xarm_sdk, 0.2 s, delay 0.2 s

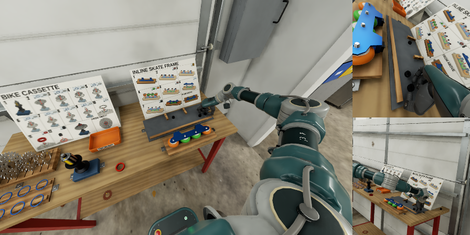R 554 -422 3, 0 1 -100, 60 80 1, 16, tips 17 26 107, 17 69 107, 6 44 74, -10 40 66, -21 39 59. Base. Head -23 48. Camera 126 -36 575, 62 -26 -74, -39 -92 0
arm.set_servo_cartesian([553.7, -421.8, 2.9, 179.7, -0.3, 143.1])
arm.set_gripper_position(139)
arm.move_thumb(16.9, 25.5, 106.9)
arm.move_index(17.2, 68.7, 107.4)
arm.move_middle(6.3, 43.7, 74.2)
arm.move_ring(-9.8, 40.3, 66.0)
arm.move_little(-21.4, 39.0, 59.5)
base.move(0.0, 0.0, 0.0)
head.move(-22.7, 47.8)

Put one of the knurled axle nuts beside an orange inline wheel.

arm.set_servo_cartesian([554.0, -421.9, 1.8, 179.7, -0.3, 143.0])
arm.set_gripper_position(74)
arm.move_thumb(17.9, 30.5, 105.9)
arm.move_index(18.2, 63.7, 107.4)
arm.move_middle(6.2, 43.2, 74.3)
arm.move_ring(-9.9, 40.3, 66.1)
arm.move_little(-21.2, 39.0, 59.5)
head.move(-22.5, 47.8)
